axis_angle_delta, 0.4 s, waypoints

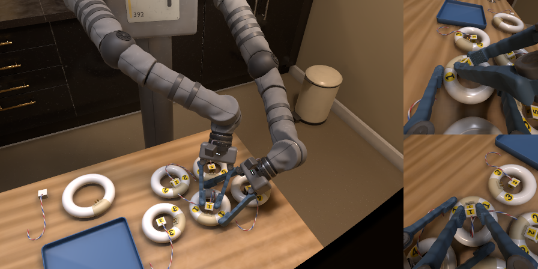R 709 64 52, 57 -26 -78, -42 -91 0, 22. L 699 82 27, 10 -83 -54, -99 -13 1, 115. Camera 1220 -113 835, -69 19 -70, 23 97 4

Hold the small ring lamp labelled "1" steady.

right position: 0.7 -0.3 -0.7; rotation: -0.99 -0.12 0.00 0.5; gripper: 0.0
left position: 0.0 0.0 0.0; gripper: 10.7
